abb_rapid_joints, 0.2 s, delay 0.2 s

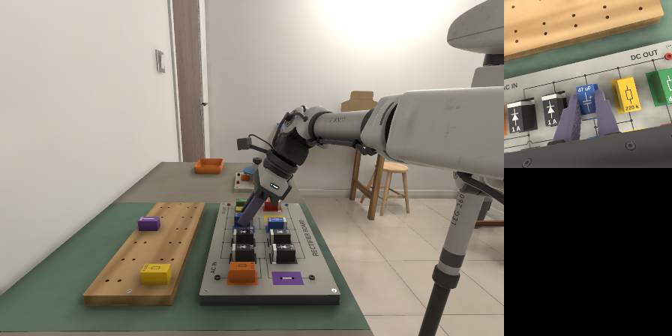R joints -57 105 85 134 107 77 -82, 686 -71 51, 51 -1 -86, -1 -100 0, 19. Torso joints 523. Base. Camera 690 415 307, -4 -96 -29, -100 3 1
MoveAbsJ [-57.0,105.0,85.4,134.5,107.0,76.9,-82.0], vmax, fine, tool0;
g_MoveTo 18.6;
Set_torso [523.0];
Set_base [0.0,0.0,0.0];

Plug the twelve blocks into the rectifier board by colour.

MoveAbsJ [-55.7,102.9,89.9,133.8,109.8,75.9,-82.5], vmax, fine, tool0;
g_MoveTo 0.0;
Set_base [-0.2,0.2,0.0];
